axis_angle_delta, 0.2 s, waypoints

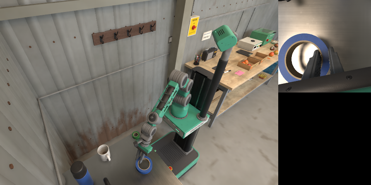R 582 142 56, 37 10 -92, 25 -97 0, 19. Camera 856 561 1075, -43 -64 -64, -82 57 -1

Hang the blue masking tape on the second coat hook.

position: -2.5 -6.0 8.8; rotation: -0.24 -0.03 -0.97 8.5; gripper: 0.0
